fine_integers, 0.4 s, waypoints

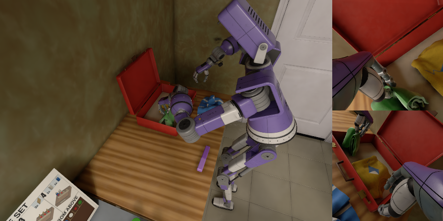R 360 -264 203, -1 0 -100, 92 40 -1, 37, tips 15 21 124, 21 72 125, 4 73 125, -12 73 121. L 514 44 136, 0 0 -100, -100 8 0, 2, tips 10 -33 125, 26 -47 125, 4 -52 127, -12 -48 122. Base. Camera 148 926 1009, 28 -68 -67, -94 -35 -3
36049,-26388,20322,-17137,-26263,52,3677,1534,2081,12445,2129,7235,12503,415,7281,12526,-1237,7259,12126,51401,4360,13586,-21337,23017,-33,199,966,-3264,12468,2605,-4677,12457,389,-5250,12744,-1227,-4780,12172,0,0,0

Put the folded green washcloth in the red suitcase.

36053,-26375,20328,-17136,-26263,50,3674,1527,2061,12450,2128,7272,12516,407,7317,12474,-1235,7264,12123,58952,2764,6484,-22257,22905,680,1,1808,-5920,11488,1952,-3566,11946,500,-4140,12119,-1211,-4704,12137,-6,15,0
